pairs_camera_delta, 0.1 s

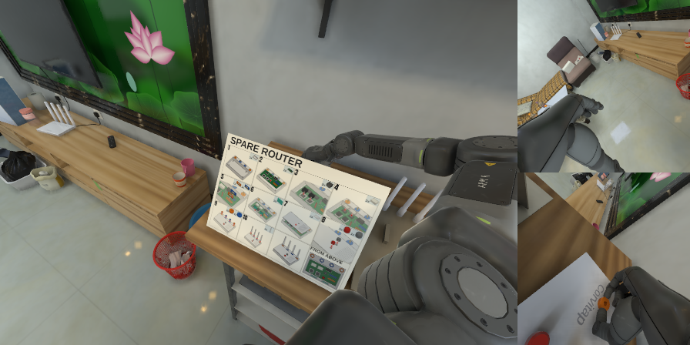R 198 -3 819, 7 64 77, -75 -47 46, 8, tips 18 30 106, 18 63 107, 6 44 69, -10 40 61, -21 40 55. L -506 232 30, -4 73 68, 76 46 -46, 96, tips 15 12 123, 21 -106 124, 4 -106 125, -13 -107 122, -28 -104 102. Base. Head -39 40. Camera 585, 4 -73 -68

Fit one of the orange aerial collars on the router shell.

R: position x=+0 y=+1 z=+1 grip=-8 thumb thumb_x=+0 thumb_y=+4 thumb_z=-2 index index_x=+1 index_y=-5 index_z=-2 middle middle_x=+0 middle_y=+0 middle_z=-2 ring ring_x=+0 ring_y=+0 ring_z=-2 little little_x=+0 little_y=+0 little_z=-2 | L: position x=+0 y=+0 z=+0 | base forward=+0 left=+0 turn_left=+0.0
